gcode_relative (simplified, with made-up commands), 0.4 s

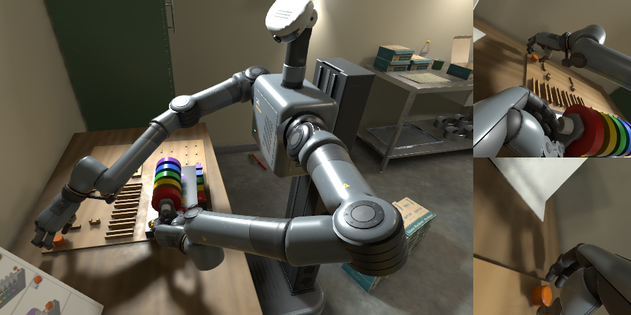R 772 108 38, 40 -18 -90, 55 83 8, 37, tips 17 20 123, 26 73 125, 6 74 124, -13 41 67. L 440 141 84, -14 -93 -33, -97 6 25, 19, tips 17 -29 124, 25 -65 124, 6 -65 124, -13 -40 66. Base. Camera 394 718 673, -20 -80 -56, -97 23 2

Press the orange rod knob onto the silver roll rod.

T1 G91 G1 X0.2 Y0.5 Z-10.5 A0.1 B-0.4 C0.0 S25.9
T1 M100 (thumb) -0.1 3.1 0.1
T1 M100 (index) -0.6 -5.8 0.0
T1 M100 (middle) 0.0 -4.8 0.0
T2 G91 G1 X2.3 Y-0.2 Z-0.5 A0.0 B0.0 C0.0 S6.9
T2 M100 (thumb) 0.1 -4.5 0.0
T2 M100 (index) -0.4 4.4 0.1
T2 M100 (middle) 0.0 5.2 0.1
